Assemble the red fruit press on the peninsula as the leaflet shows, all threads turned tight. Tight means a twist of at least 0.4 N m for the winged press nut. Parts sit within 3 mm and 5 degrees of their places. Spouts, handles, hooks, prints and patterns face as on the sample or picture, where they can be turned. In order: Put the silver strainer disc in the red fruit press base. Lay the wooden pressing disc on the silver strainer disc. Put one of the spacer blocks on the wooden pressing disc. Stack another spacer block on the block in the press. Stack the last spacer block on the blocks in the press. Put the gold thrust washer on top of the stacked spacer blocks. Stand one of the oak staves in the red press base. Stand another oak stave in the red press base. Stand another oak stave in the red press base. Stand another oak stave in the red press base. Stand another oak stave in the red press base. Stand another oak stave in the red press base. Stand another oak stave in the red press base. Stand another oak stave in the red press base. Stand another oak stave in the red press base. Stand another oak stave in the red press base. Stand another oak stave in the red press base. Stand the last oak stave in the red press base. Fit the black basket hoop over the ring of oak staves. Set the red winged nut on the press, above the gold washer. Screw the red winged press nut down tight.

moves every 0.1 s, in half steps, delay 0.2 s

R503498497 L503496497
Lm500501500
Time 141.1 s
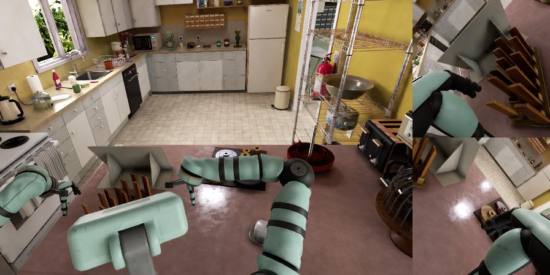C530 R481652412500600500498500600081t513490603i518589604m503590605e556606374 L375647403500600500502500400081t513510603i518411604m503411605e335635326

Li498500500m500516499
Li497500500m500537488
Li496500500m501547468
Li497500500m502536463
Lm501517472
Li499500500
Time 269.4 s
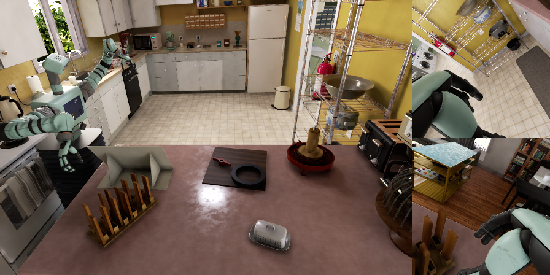C530 R355648454538592490476499403043t513511604i520566605m505567605e271619488 L352605700500600500402500480039t513496605i513425605m505464562e293604745

R503532477499516496500t500503500m500498500
R505534476499516496500t501514497i500494499m500495498
R506534472497518494500t500503500i500497500m500496500
R506534466497520494500t500503500i500498500m500497500
R510536455497524494500t501512497i499493499m500493499
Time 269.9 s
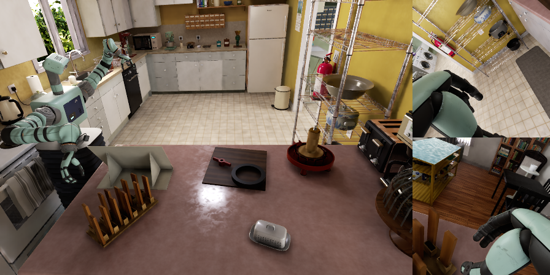C530 R357659447540590483461500408024t514523603i520559605m505560604e276625488 L352605700500600500402500480039t513496605i513425605m505464562e293604745

R515536447496526493500t499500501i500498501m500498501
R514526448494524494500t500508498i500496499m500496499
R511516459496518496500t499493502i501502501m500501501
R505506479497510497500
hold
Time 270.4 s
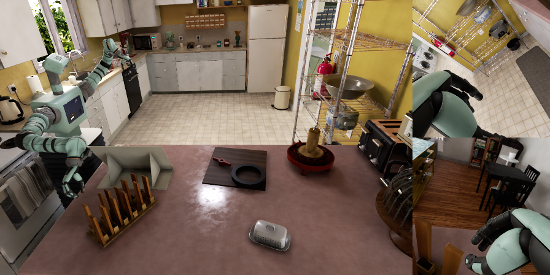C530 R361668433539588472442500419013t513529603i519554605m505555604e288633491 L352605700500600500402500480039t513496605i513425605m505464562e293604745

R496494501
hold
hold
hold
R499496501
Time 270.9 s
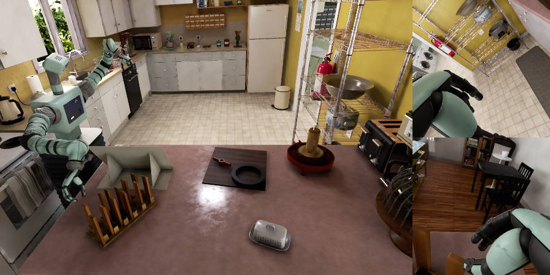C530 R361669432539587470440500420021t513523604i520556605m505556605e289633492 L352605700500600500402500480039t513496605i513425605m505464562e293604745

R494492503
hold
hold
R497496503
hold
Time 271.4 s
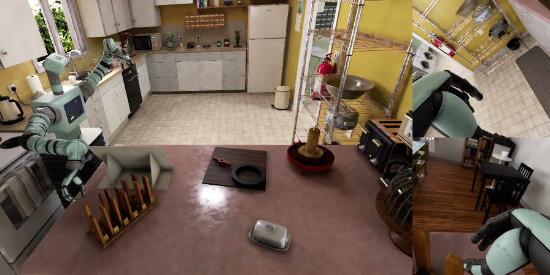C530 R361668432539587470440500420021t513523604i520556605m505556605e289633492 L352605700500600500402500480039t513496605i513425605m505464562e293604745

hold
R506508497
R512520492499498499500
R516530490
R516536490
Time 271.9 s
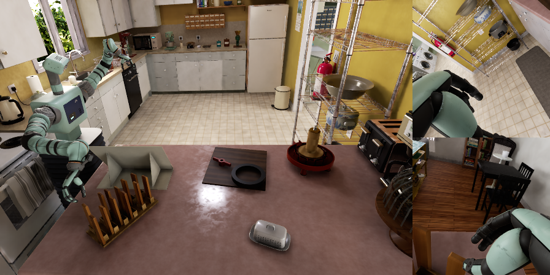C530 R363671431540587470440500420021t513523604i520556605m505556605e290634492 L352605700500600500402500480039t513496605i513425605m505464562e293604745

R510534493
R501528499
R499516501
R496504501
hold
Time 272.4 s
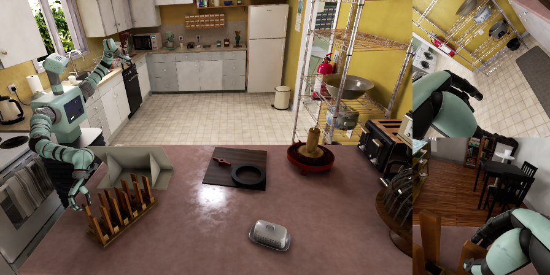C530 R366680429540587470441500420021t513523604i520556605m505556605e295639494 L352605700500600500402500480039t513496605i513425605m505464562e293604745

hold
Rt500502500i500498500m500499500
Rt500505500i500494500m500496500
Rt500505500
Rt500505500i500494500m500496500
Rt500504500i500494500m500496500
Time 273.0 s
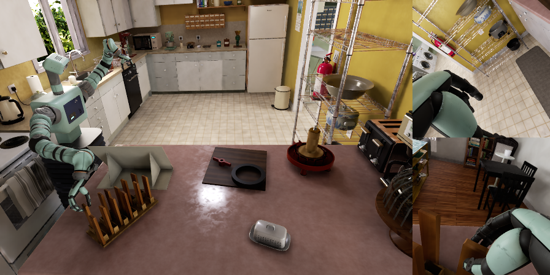C530 R365680429540587470440500420016t513525604i520553606m505554605e295639494 L352605700500600500402500480039t513496605i513425605m505464562e293604745

Rt500504500i500494500m500496500
Rt500499500i500498499m500495500
Rm500495500
Rt500506498i499495498m500499499
Rt501514496i499493498m500498498
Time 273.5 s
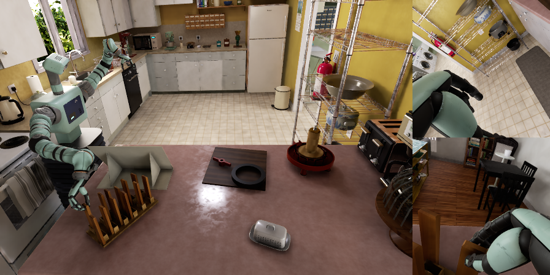C530 R365680429540587470440500420009t513527605i520547606m505548605e295639494 L352605700500600500402500480039t513496605i513425605m505464562e293604745

Rt502519494i498491498m500496497
Ri498491497
Rt501516494
Rm499494497
hold
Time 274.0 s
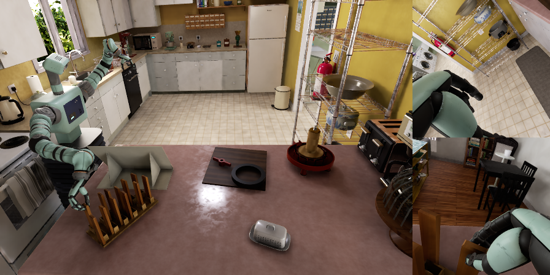C530 R365680429540587470440500420006t513529604i521547606m505548605e295639494 L352605700500600500402500480039t513496605i513425605m505464562e293604745

hold
R499490501
R499484501
R497474503
R497462503
R497440506500498500500
R498422510t502515495i497490496m500495498
R498410521500496500500e494458497
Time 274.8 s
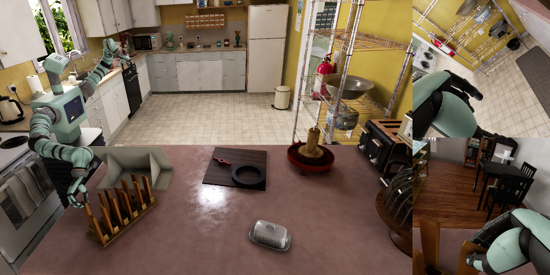C530 R365674429540587470441500420006t512529604i521547606m505548605e294636494 L352605700500600500402500480039t513496605i513425605m505464562e293604745

R501404533500494500500
R502402540500492500500
R503404541500492500500
R503404541500494500500
R502404540500494500500
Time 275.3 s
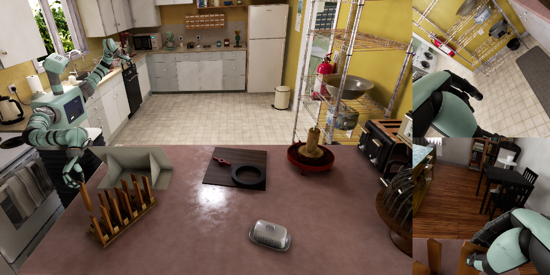C530 R366649436542587472445500416006t512529604i520546606m505549605e292625494 L352605700500600500402500480039t513496605i513425605m505464562e293604745

R502402540500494500500
R503402541500494500500
R503406541500494500500
R501412538500494500500
R501426533500494500500t504515495
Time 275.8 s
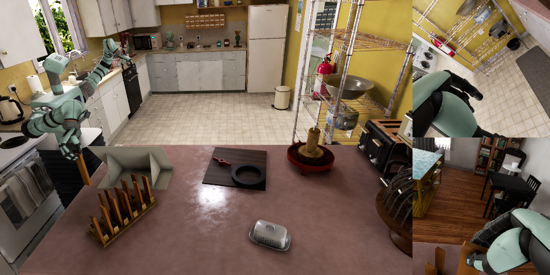C530 R367623447543587475450500413006t512529604i520546606m505549605e296616497 L352605700500600500402500480039t513496605i513425605m505464562e293604745

R499446523
R500470511
R498488504
hold
hold
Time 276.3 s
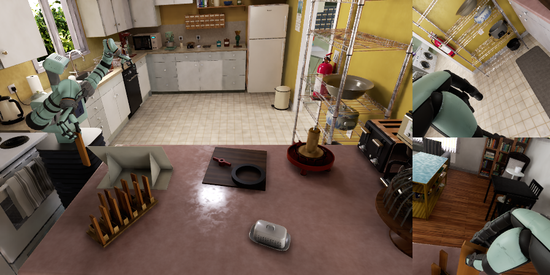C530 R368608454544587477453500412006t513529604i520546606m505548605e299611501 L352605700500600500402500480039t513496605i513425605m505464562e293604745

hold
hold
hold
R496498501
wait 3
B500504500
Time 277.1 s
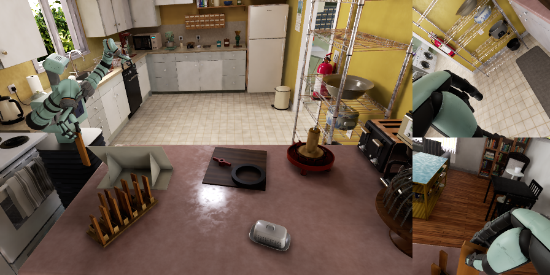C530 R368609454544587477453500412006t513529604i520546606m505548605e299611501 L352605700500600500402500480039t513496605i513425605m505464562e293604745

B500514500
B499525500
B499536500
B499546500
B498553500
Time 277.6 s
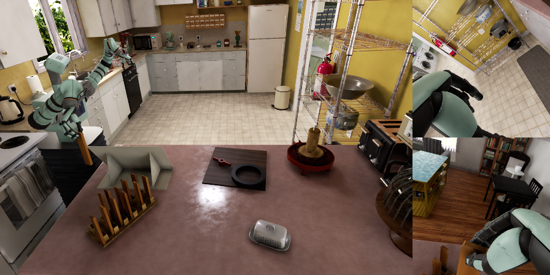C530 R368609462544587477453500412006t513529604i520546606m505548605e300611511 L353605708500600501402500480039t513496605i513425605m505464562e293604755

Ri498489496 B498559500
B498563500
B498564500
B498563500
B498561500
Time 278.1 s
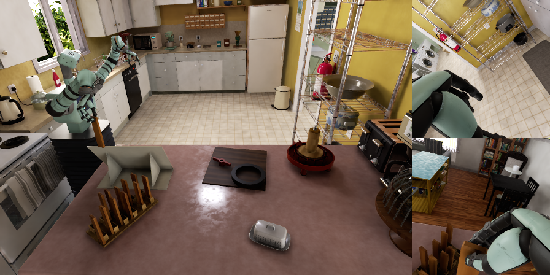C530 R371608496544587477453500412006t513529605i521546606m505548605e302611544 L355605743500600500402500480039t513496605i513425605m505464562e296604788

B498557500
B498551501
B499543501
B499533500
B499521500
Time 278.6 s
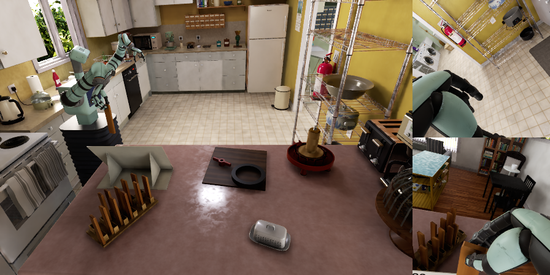C530 R373608528544587476453499412006t513529605i521546606m505548605e304611573 L357606775500600499402500480039t513496605i513425605m505464562e297604818

B500510500
B501502500
Rt504515495i496489495 B505499500
B509499499
B514500499
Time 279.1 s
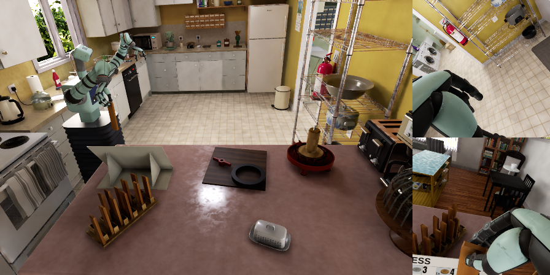C530 R373609531544587477453500412006t513529605i521546606m505548605e305611579 L357605778500600500402500480039t513496605i513425605m505464562e299604823

B518500500
B523500500
B527500499
B531500499
B535500500
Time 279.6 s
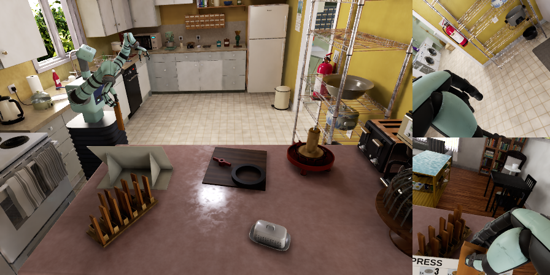C530 R384608531544587476453500412006t513529605i520546606m505548605e316611578 L369605778500600500402500480039t513496605i513425605m505464562e310604822

B540501501
B544499498
B546498498
B549499499
R526500495 B552500499
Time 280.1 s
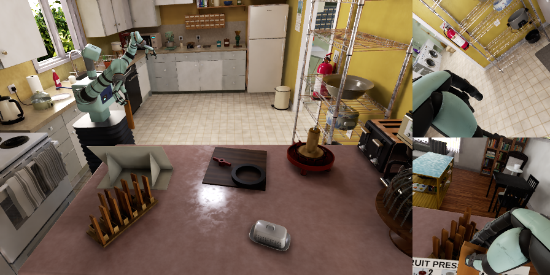C530 R403608529544587476453500412006t513529605i520546606m505548605e341612578 L389604774500600500402500480039t513496605i513425605m505464562e337604818

R507490499 B554501499
R499488499500500497500 B556501499
B558501499
B560500499
B563500499
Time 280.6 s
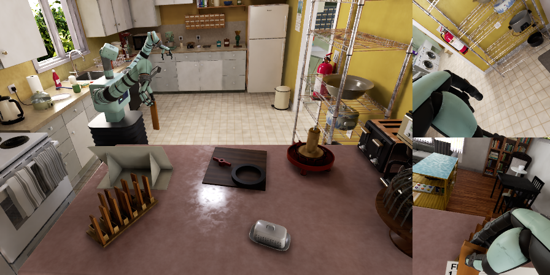C530 R434607526545586476452500412006t513529605i520546606m505548605e372611575 L420604772500600500402500481039t513496605i513425605m505464562e367604815

B566500498
B567500498
B568500499
R502498493 B570500500
R485502487 B572499499
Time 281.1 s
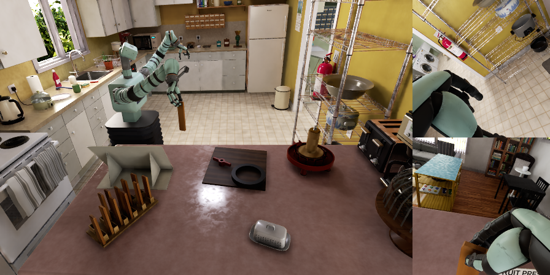C530 R472608521544587476452500412006t513529605i520546606m505548605e406611571 L460605768499600500402499481039t513496605i513425605m505464562e403604812

R473500489 B570499499
R472498502 B568500498
B568500498
B567500499
R507502510 B567500499
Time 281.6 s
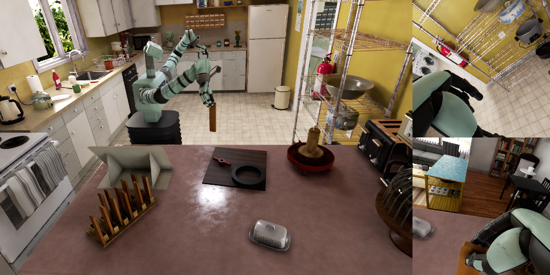C530 R508608514544586476451501413006t513529605i520546606m505548605e440612563 L496604761500600500402500482039t513496605i513425605m505464562e439604808

B566500498
B565500498
Rm500496498 B563500499
R487498498500500500500 B561500499
R489498503 B558500499
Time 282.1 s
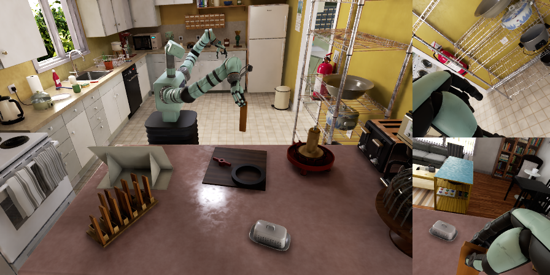C530 R545608510543587476451500413006t513529605i520546606m505548605e476612559 L535605757499600500402499482039t513496605i513425605m505464562e476604804

B556500499
B554500499
B550500499
B547500499
B544500499
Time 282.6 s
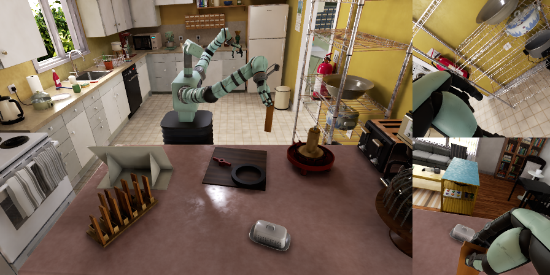C530 R574608506543587475451500413006t513529605i520546606m506548605e506612555 L565605753500600500402500483039t513496605i513425605m505464562e507604800

B541500499
B537500499
B533500499
B528500500
B524500500
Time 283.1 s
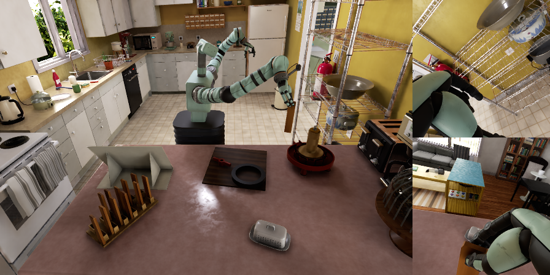C530 R595608503543587475450500413006t513529605i520546606m506548605e527612552 L587605750500600500401500483039t513496605i513425605m505464562e529604797

B521500500
B517500499
B512500499
B507500500
hold
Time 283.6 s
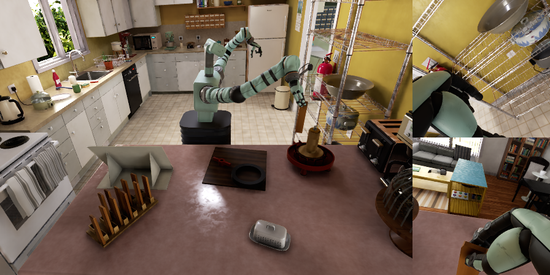C530 R606608501543587475450500413006t513529605i520546606m506548605e537612550 L598605748500600500401500483039t513496605i513425605m505464562e539604795

hold
hold
hold
hold
hold
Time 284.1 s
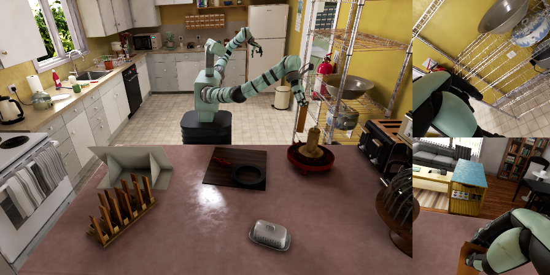C530 R605608501543587475450500413006t513529605i520546606m506548605e538612550 L597604748500600500401500483039t513496605i513425605m505464562e540604795

hold
hold
hold
R501516504500498500500
R513538507500496500500
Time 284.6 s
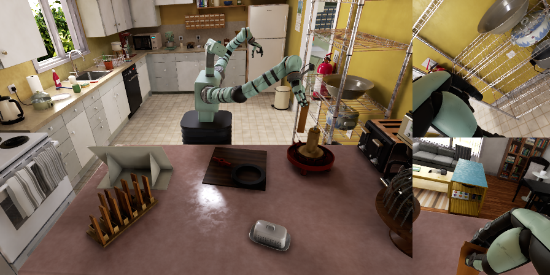C530 R606608501543587475450500413006t513529605i520546606m506548605e538612550 L598605748500600500401500483039t513496605i513425605m505464562e540604795

R524560510500494500500
R534576512500492500500
R536586512500492500500
R535588514500492500500
R535588516501490499500
